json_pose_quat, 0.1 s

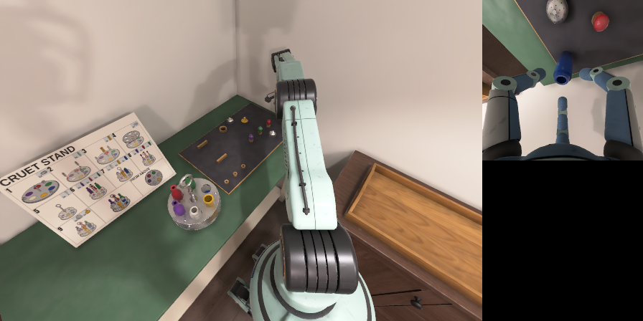R 352 -586 920, -24 -14 -96, 54 -84 -1, 61, tips 0 -39 147, 33 20 146, -33 19 147. Base. Camera 23 152 1504, 41 -47 -78, -76 -65 0
{"arm": {"position": [0.352, -0.586, 0.920], "rotation": [0.034, 0.950, 0.277, -0.137], "gripper": 0.061, "thumb": [0.000, -0.039, 0.147], "index": [0.033, 0.020, 0.146], "middle": [-0.033, 0.019, 0.147]}, "base": [0.000, 0.000, 0.000]}

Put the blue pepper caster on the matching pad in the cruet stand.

{"arm": {"position": [0.350, -0.587, 0.910], "rotation": [0.038, 0.951, 0.276, -0.135], "gripper": 0.054, "thumb": [0.000, -0.034, 0.147], "index": [0.029, 0.017, 0.146], "middle": [-0.029, 0.017, 0.147]}}
